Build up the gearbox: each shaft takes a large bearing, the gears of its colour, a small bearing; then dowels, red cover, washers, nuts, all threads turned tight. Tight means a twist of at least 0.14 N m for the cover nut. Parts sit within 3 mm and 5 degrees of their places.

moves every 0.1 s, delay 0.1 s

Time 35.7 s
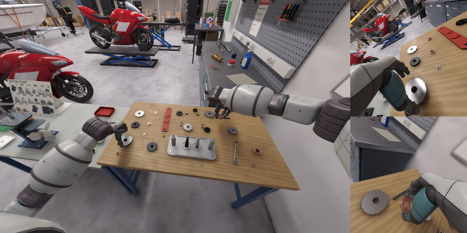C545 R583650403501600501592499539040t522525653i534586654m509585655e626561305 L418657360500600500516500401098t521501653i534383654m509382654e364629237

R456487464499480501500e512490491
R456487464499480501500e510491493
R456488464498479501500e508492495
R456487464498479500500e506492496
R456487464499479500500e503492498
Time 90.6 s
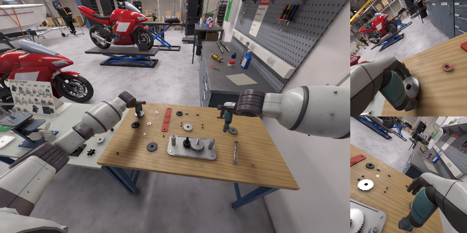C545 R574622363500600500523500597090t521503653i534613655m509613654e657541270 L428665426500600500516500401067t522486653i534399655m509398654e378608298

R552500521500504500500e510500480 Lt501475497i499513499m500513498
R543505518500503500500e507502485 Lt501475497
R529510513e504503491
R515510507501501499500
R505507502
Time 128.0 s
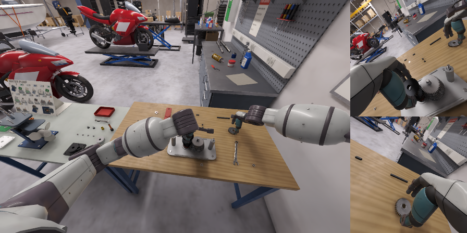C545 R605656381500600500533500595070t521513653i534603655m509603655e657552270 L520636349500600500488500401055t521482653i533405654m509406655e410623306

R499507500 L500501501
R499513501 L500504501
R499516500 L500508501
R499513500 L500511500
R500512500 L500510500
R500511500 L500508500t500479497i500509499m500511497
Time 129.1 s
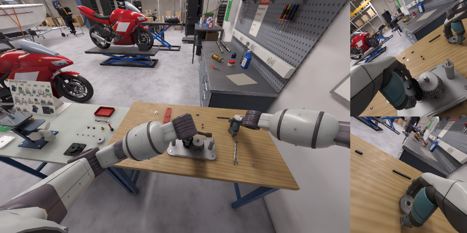C545 R605664381500600500533500595070t521513653i534603655m509603655e656556272 L520643349500600500488500401055t521482653i534406654m509406654e409626303

hold
Rm500501500
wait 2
Rt500503500i500497500m500496500 L500500500t500489499i499504500m500506499
Rt500505500i500495500m500495500 Lt500501500i500501500m500501500
Rm500495500 Li500499500m500499500
Rt500505500i500495500m500495500
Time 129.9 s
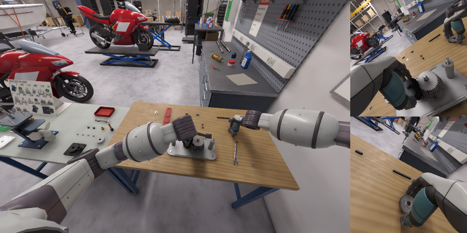C545 R605664381500600500533500595064t521515653i534600655m509600655e656556272 L520644349500600500488500401058t521483653i534405655m509405655e409626302

Ri500495500m500495500 Lt500500499i500499500m500499500
Rt500504500i500495500m500495500 Lt500501500i500499500m500499500
Rt500504500i500494500m500500499 Lt500505500i500495500m500495500
Rt500504500i500494500m500501500 Lt500507501i500492500m500490500
Rt500499500i500494500 Lt500504501m500493500
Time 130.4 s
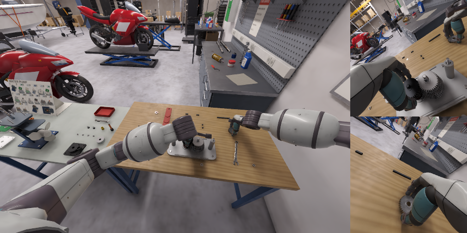C545 R605664381500600500533500595056t521519653i534595655m509596654e656556271 L520644349500600500488500401066t521487653i534401655m509401655e408626302

Rt500503500i499497499m500498500 Lt501500500
Rt501511499i499494499m500494499
Rt501519497i499492498m500491498
Rt502520497i499491498
Rt502520497i499489498m500491498
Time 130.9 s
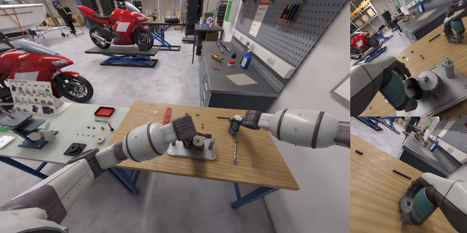C545 R605664381500600500533500595053t521520653i534593655m509594654e656556272 L520644349500600500488500401072t522488653i534396655m509396655e409626302

hold
hold
R499493499e501493500 L498491504e498494505
R495483497 L494482510e496489509
R485471493500498500500 L484479523501498500500e490485509
R473467487500497500500 L475486533500497500500e483485505
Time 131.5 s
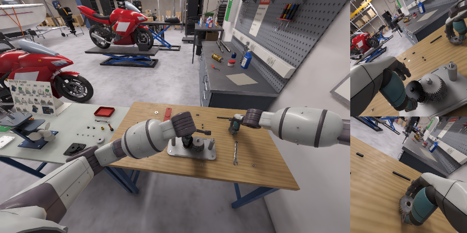C545 R603660381500600500533500595052t521520653i534593654m509593654e656554271 L518640351500600500488500401072t522488653i534396655m509396655e408624304

R463466483500496500500 L468493542500496500500e479486503
R457468481500496500500 L467497545500497499500e478487501
R455472479499496500500 L466501545500497500500e479488500
R455472479499496500500 L467500546500497500500e482487500
R455471480500496500500 L467500545501496500500e484488501
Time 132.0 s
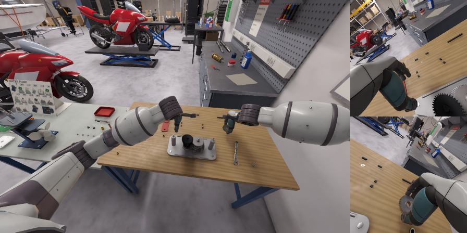C545 R585645371500600500526500596052t521520653i534593654m509593654e657549270 L503637372500600499493499400072t522488653i534396655m509396655e399617306

R455472479499496500500 L467503545501496500500e486489500
R454474478499496500500 L467507544501496500500e488492500
R454472479500496500500 L468507545501497499500e490492500
R452479478499496500500 L468513544501497499500e492494500
R451485477499496500500 L468515543501497500500e494495501
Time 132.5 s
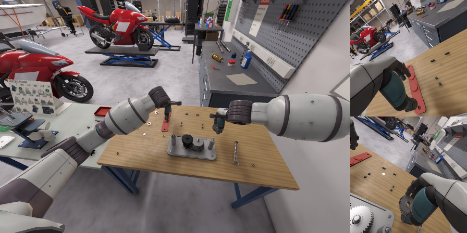C545 R562632361500600501520499598052t521520653i534593654m509593654e654544276 L487640395500600499499499400072t522488653i534396655m509396655e393612307

R449490477499496500500 L468515544501496500500e497495502
R450498476499496500500 L468516543501496500500e500495503
R455506479500496500500 L469517543501496500500e502496504
R463512483500497500500 L470516543501497500500e504496506
R476516488 L472517540501497500500e505497506
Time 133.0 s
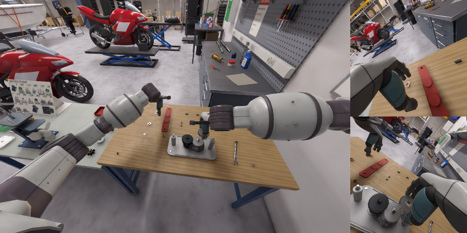C545 R539630350500600501513499599052t521520653i534593654m509593654e644544289 L471647417500600499505499400072t522488653i534396655m509396655e392609308

R489515494 L476517535501497500500
R497509499 L483516524
R500504499 L490515514
R500499500500499501500 L496509505
L499504501501499500500
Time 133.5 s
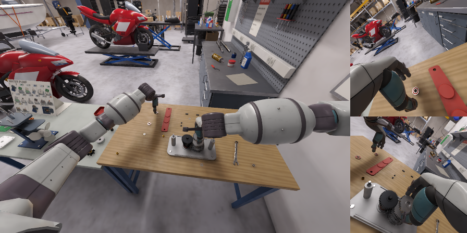C545 R534635347500600500513500599052t521520653i534593654m509593654e639549294 L461655430500600499508499400072t522488653i534396655m509396655e395608311

hold
hold
hold
Lt500501500i499499500m500501499
Lt500506501i497492501m499514495
Lt500515501i494488501m498537477
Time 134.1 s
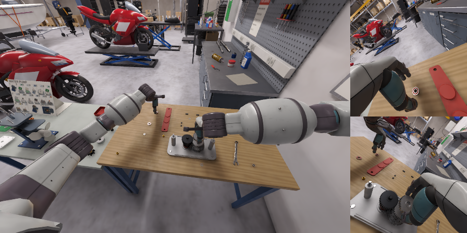C545 R534635347500600500512500599052t521520653i534593654m509593654e640549294 L462656430500600500509500400072t522489653i534395655m509397654e395608311

Lt500520499i493481499m499543455
Lt500518498i493484498m500531452
Li493489497
hold
Lm500501493
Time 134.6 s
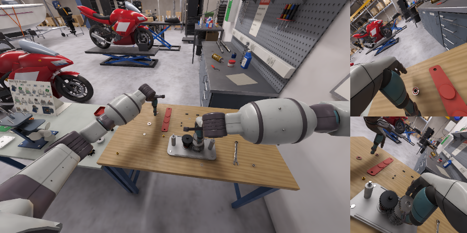C545 R534635347500600500512500599052t521520653i534593654m509593654e640549294 L462656430500600500509500400084t521513652i523371653m508446599e395608311

Lm500500494
Lt500495501i500507502
R500501500 Lt500492501i500511502
R501503500 Lt500489501i500513501
R501507500 Lt500490500i500511500
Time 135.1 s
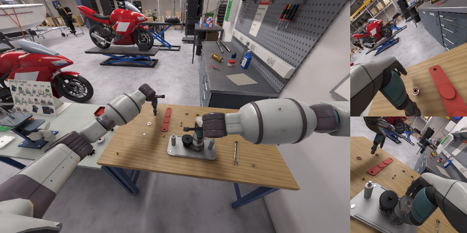C545 R534636347500600500512500599052t521520653i534593654m509593654e640549294 L462656430500600500509500400073t522507653i521380655m508446593e395608311

R501510500 Lt500490500i500510500
R500511500 Lt500490500i500509500
R500509500 Lt500490500i500510496
R500507500 Lt500490496i501510490
R500507500 Lt501489489i502510485
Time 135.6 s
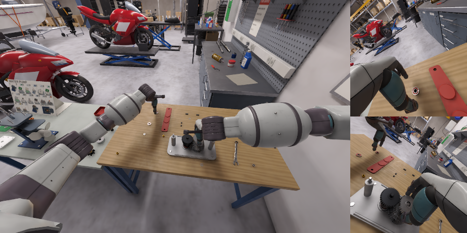C545 R534640347500600500512500599052t521520653i534593654m509593654e639552294 L462656430500600500509500400048t522490653i522398652m508446593e395608311

R500508500 Lt502490484i503509485
R500507500e497502502 Lt502493486i502508491
R500504500 Lt501493491i501503497
Li500502500
R500500499 Lt500497498i500501500
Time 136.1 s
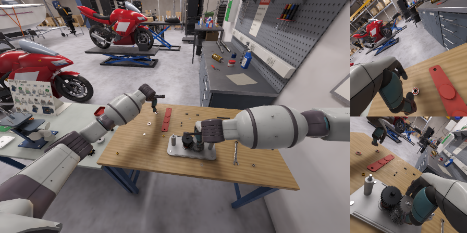C545 R534644348500600500512500599052t521520653i534593654m509593654e639553294 L462656430500600500509500400026t524475635i525411635m508446593e395608311

hold
Lt500499500
R500501500t500512499i499494500m499495499 L500502500t500499500
Rt500502500i500499500m500499500 L500507500t500499500
Rt500499500i500501500m500501500 L500513500
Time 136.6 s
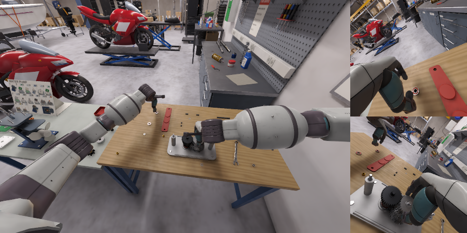C545 R534644348500600500512500599053t521520653i534593655m509593654e639553294 L462656430500600500509500400023t524473634i525411635m508446593e395609311

L501515500
Rt500499500i500501500m500501500 L501515500
Rm500501500 L501515500
Rt500496500i500504500m500504500 L500515500
Rt500494500i500507500m500507500 L500514500
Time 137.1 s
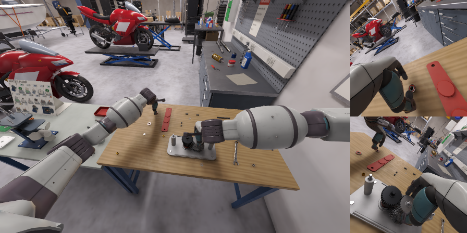C545 R534644347500600500512500599057t521518653i534595655m509596654e639553294 L462664430500600500509500400023t524472633i525411635m508446593e397611310

Rt500496500 L500512501
L500511500
L500509500
L500509500
L500509500e499500499
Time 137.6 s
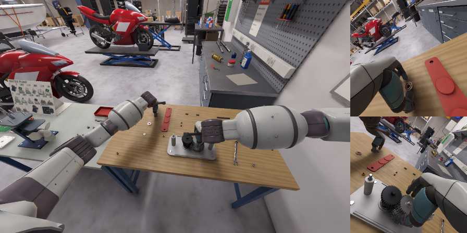C545 R534644347500600500512500599068t521513653i534602655m509602654e639554294 L462669430500600500509500400023t524472633i525411635m508446593e398613309

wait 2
R500500500
hold
R500499500
R502491501 L501500499i500500501
R505481502 L501497498
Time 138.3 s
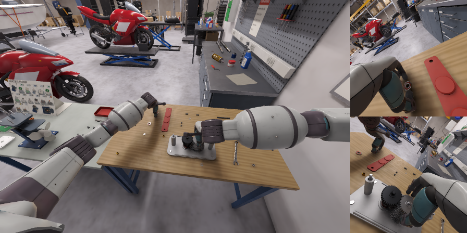C545 R534644347500600500512500599068t521513653i534602655m509602654e639554294 L462670431500600500509500400023t524472633i525412635m508446593e398613309

R518472506500501500500e514480486 L501496498
R533470510500503500500e522477476
R546474513500504500500e527479467
R552480514500504500500e528485463
R554484516500503500500e527488462 L501500500
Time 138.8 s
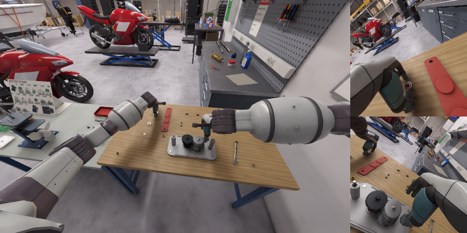C545 R546632351500600500515500599068t521513653i534602655m509602654e647546285 L462669430500600500509500400023t524472633i525412636m508446593e398613309

R554485516499504500500e524490463
R553485516500504500500e520491465
R553485516500504499500e519492466
R554488515500503499500e516495468
R555489516500504500500e515496469
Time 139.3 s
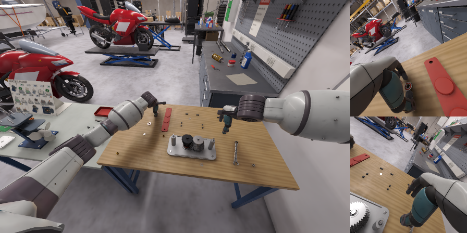C545 R572624359500600500521500598068t521513653i534602655m509602654e659540267 L462669430500600500509500400023t524472633i525412636m508446593e398613309

R555492517500504500500e513497472
R555497516500504500500e510499476
R553501515500504499500e509501479
R549501515501503500500e506501483
R536507511500502500500
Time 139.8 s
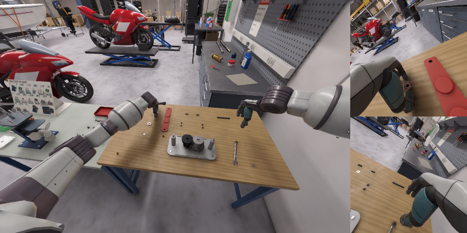C545 R599621367500600500527500596068t521513653i534602655m509602654e665539254 L462669430500600500509500400023t524472633i525412636m508446593e398613309

R523509507
R510509503501501499500
R504505501
hold
hold
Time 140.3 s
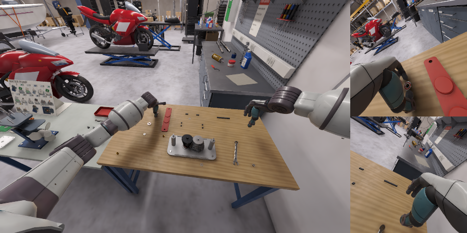C545 R610625370500600500529500596068t521513653i534602655m509602654e666541251 L462669430500600500509500400023t524472633i525412636m508446593e398613309

hold
Lt500497500i500503500
Lt500495500i501505500
Li501505500
Lt500497500i501505500
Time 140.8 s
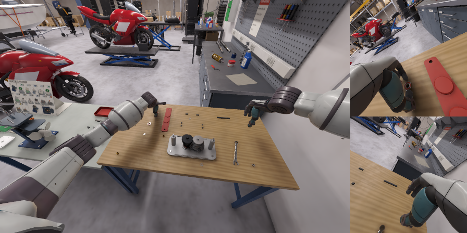C545 R610625370500600500529500596068t521513653i534602655m509602654e666541251 L462669430500600500509500400019t524470634i525415636m508446593e398613309

Li500505500
Lt500498500i500505500
Lt500497500i501505500
Lt500497500i501505500
Lt500497500i501505500
